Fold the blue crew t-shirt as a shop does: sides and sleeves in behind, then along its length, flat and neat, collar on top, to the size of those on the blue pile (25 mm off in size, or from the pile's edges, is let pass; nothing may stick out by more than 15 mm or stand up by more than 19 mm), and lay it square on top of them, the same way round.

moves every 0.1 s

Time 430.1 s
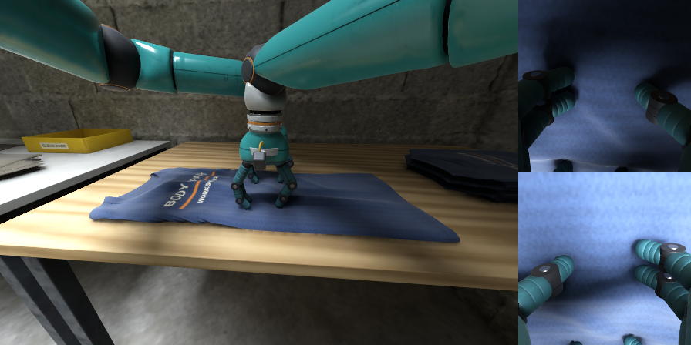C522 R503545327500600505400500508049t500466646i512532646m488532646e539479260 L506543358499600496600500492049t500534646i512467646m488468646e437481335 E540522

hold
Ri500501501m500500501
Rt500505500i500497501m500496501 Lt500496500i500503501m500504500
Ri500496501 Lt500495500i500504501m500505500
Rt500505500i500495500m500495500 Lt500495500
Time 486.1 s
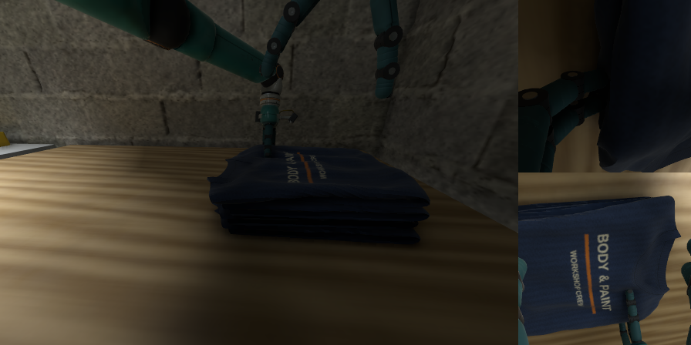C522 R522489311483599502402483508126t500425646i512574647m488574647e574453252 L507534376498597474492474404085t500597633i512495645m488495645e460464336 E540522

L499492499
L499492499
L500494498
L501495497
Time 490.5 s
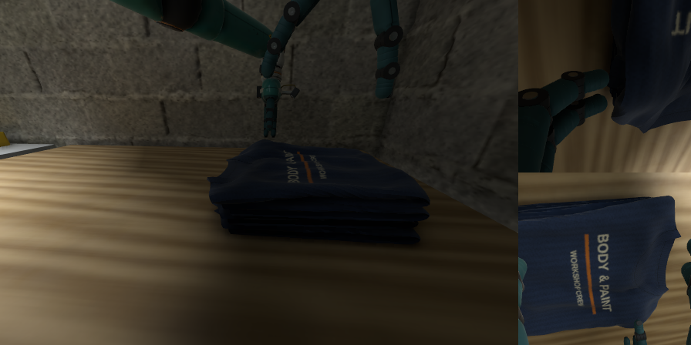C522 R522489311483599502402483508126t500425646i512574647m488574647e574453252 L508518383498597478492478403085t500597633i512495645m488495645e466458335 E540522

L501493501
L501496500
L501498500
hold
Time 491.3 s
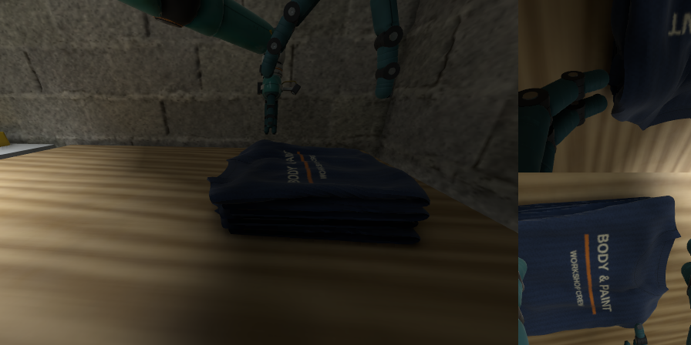C522 R522489311483599502402483508126t500425646i512574647m488574647e574453252 L509515383498598480492480402085t500597633i512495645m488495645e466457335 E540522

L500500500500500500500
L500500500
hold
hold
L499500499
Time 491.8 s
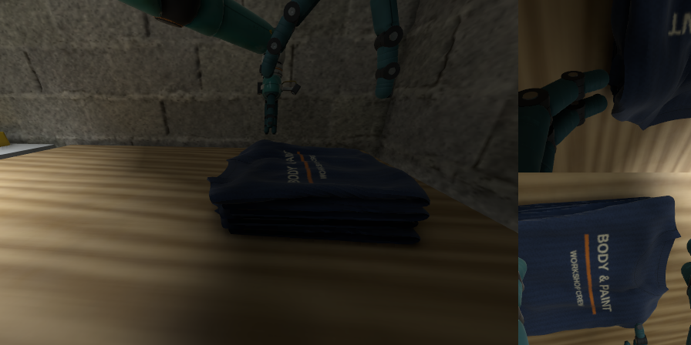C522 R522489311483599502402483508126t500425646i512574647m488574647e574453252 L509515383498598479492479403085t500597633i512495645m488495645e466457335 E540522

L499500498
L499500496499500500500
L498500495
L497500493499500500500
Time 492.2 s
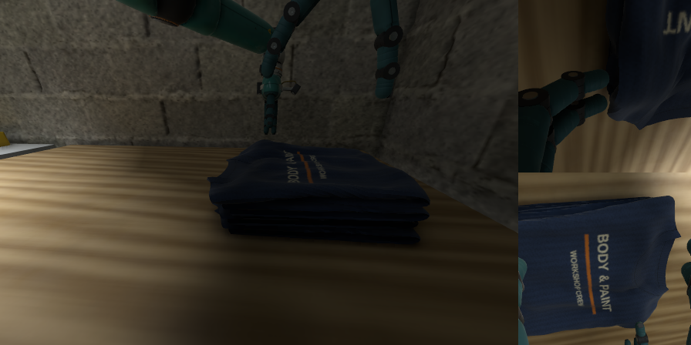C522 R522489311483599502402483508126t500425646i512574647m488574647e574453252 L508515381498598479492478403085t500597633i512495645m488495645e463456336 E540522

L497500492499500500500
L496500491498500500500
L497501490498500500500
L497501490498500500500
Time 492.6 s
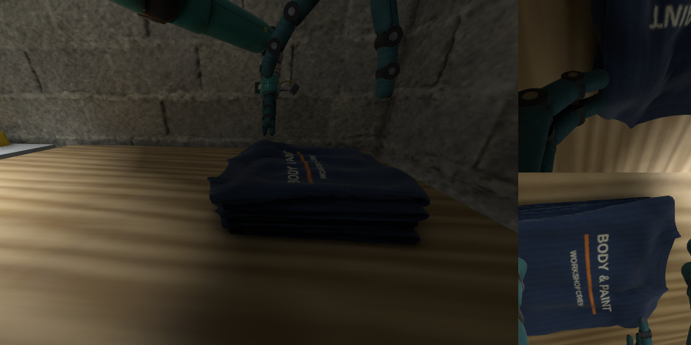C522 R522489311483599502402483508126t500425646i512574647m488574647e574453252 L507515378498597477492477403085t500597633i512495645m488495645e458455336 E540522

L497500490498500500500
L497502491498500500500
L497506491
L498510491
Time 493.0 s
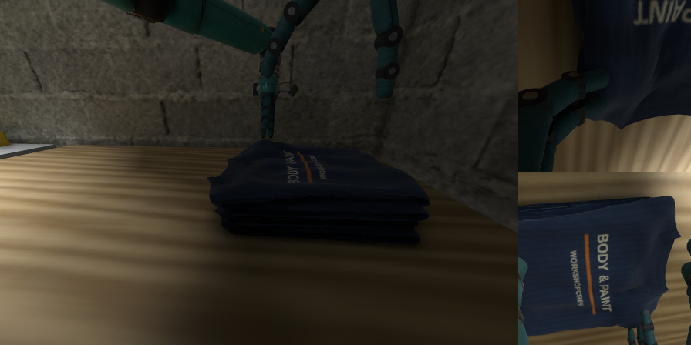C522 R522489311483599502402483508126t500425646i512574647m488574647e574453252 L505516374498597475492474404085t500597633i512495645m488495645e454455337 E540522

L498512491
L499512491
L499510493
L500509494
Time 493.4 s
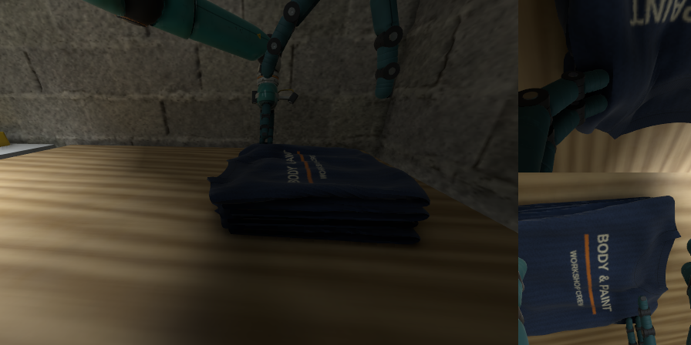C522 R522489311483599502402483508126t500425646i512574647m488574647e574453252 L505521370498597475492475404085t500597633i512495645m488495645e450456337 E540522

L500510496
L499509497
L499507498
L500505499
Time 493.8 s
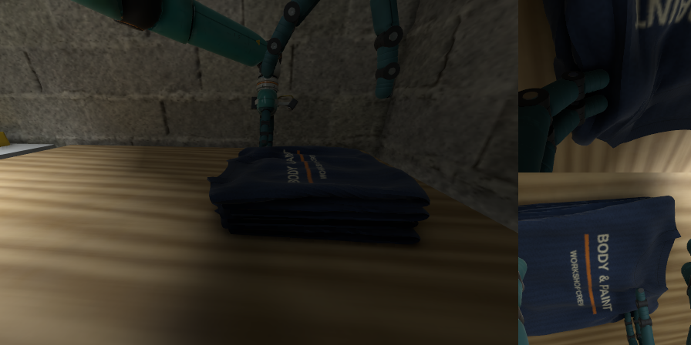C522 R522489311483599502402483508126t500425646i512574647m488574647e574453252 L504525368498597475492474404085t500597633i512495645m488495645e449457337 E540522

L500504500
hold
hold
L500501499
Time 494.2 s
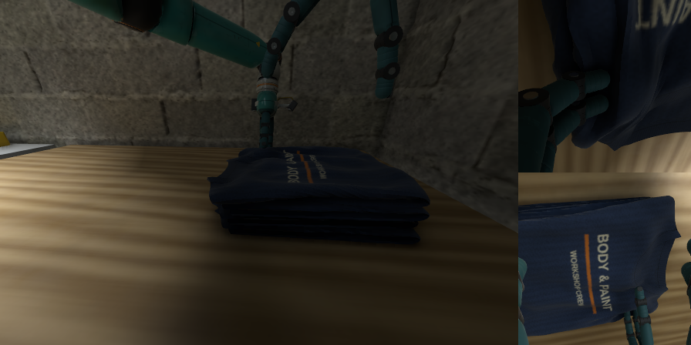C522 R522489311483599502402483508126t500425646i512574647m488574647e574453252 L504526368498597475492475404084t500597633i512496644m488496644e449458337 E540522

hold
hold
L500499500
L500496500
L501492501
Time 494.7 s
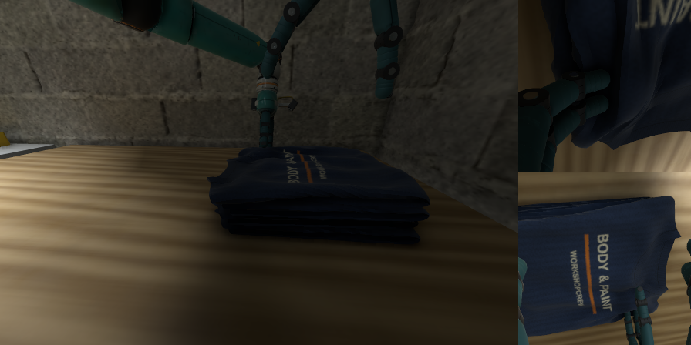C522 R522489311483599502402483508126t500425646i512574647m488574647e574453252 L504525368498597475492474404084t500597633i512496644m488496644e449457337 E540522

L501489501
L501485502
L501483504
L502483505501500500500
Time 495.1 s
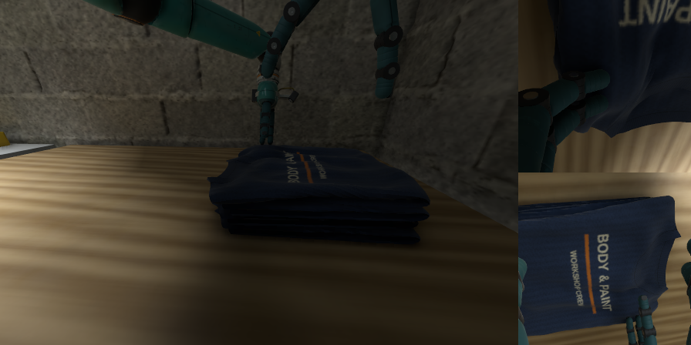C522 R522489311483599502402483508126t500425646i512574647m488574647e574453252 L505519369498597475492475404084t500597633i512496644m488496644e449455337 E540522

L504485506502500500500
L505485507503500500500
L506486508503500500500
L507487509504500500500
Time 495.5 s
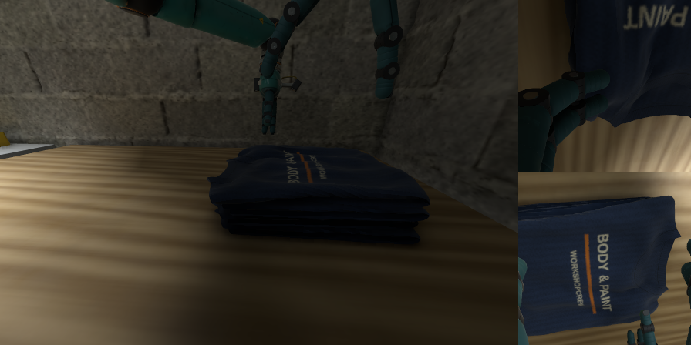C522 R522489311483599502402483508126t500425646i512574647m488574647e574453252 L507513372498598478492478403084t500597633i512496644m488496644e452453336 E540522

L507490510504500500500
L507492510504500500500
L507493510503500500500
L507495510503500500500
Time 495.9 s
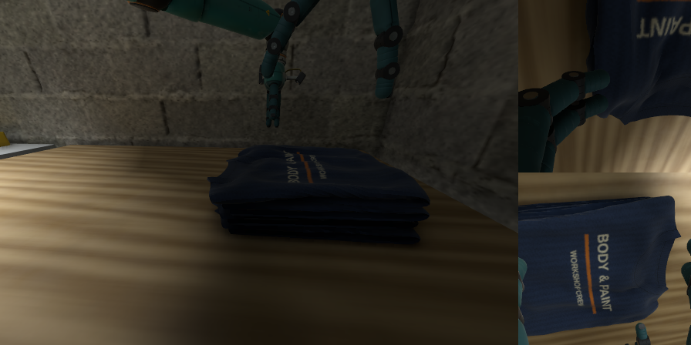C522 R522489311483599502402483508126t500425646i512574647m488574647e574453252 L510509377498599483492483402084t500597633i512496644m488496644e456451336 E540522

L506497508
L504498506502500500500
L503499504
hold
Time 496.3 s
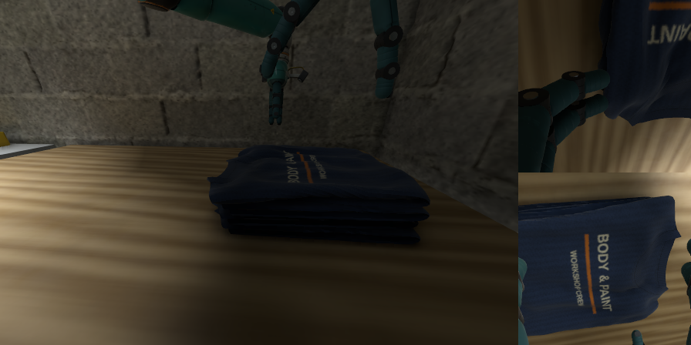C522 R522489311483599502402483508126t500425646i512574647m488574647e574453252 L512508379498599486492486401084t500597633i512496644m488496644e460451336 E540522

hold
hold
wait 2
L499500501
hold
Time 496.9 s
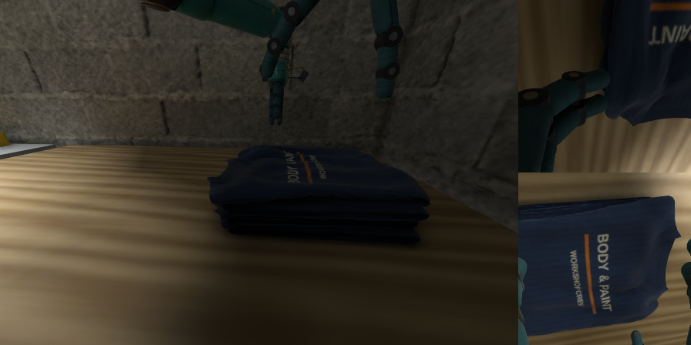C522 R522489311483599502402483508126t500425646i512574647m488574647e574453252 L512508380498599486492486401084t500597633i512496644m488496644e460451335 E540522

hold
hold
L503499500
L507499500501500499500
L512498501502500499500
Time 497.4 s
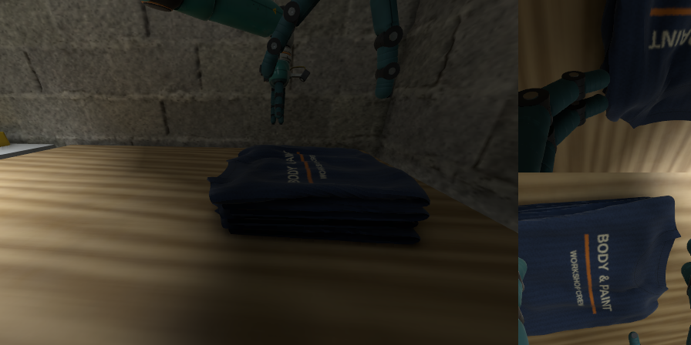C522 R522489311483599502402483508126t500425646i512574647m488574647e574453252 L514507380499599487492487401084t500597633i512496644m488496644e461451335 E540522

L517497502502500500500
L521496502503500500500
L523496502503500500500
L524496503503500500500
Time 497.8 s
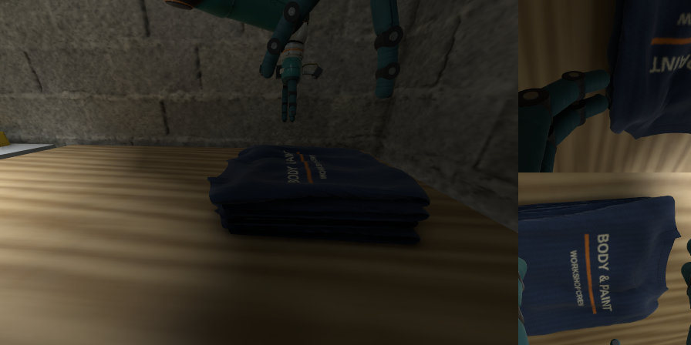C522 R522489311483599502402483508126t500425646i512574647m488574647e574453252 L523506381499600490492490401084t500597633i512496644m488496644e470452333 E540522

L524496503503500500500
L521496502503500500500
L518496502503501500500
L514497502
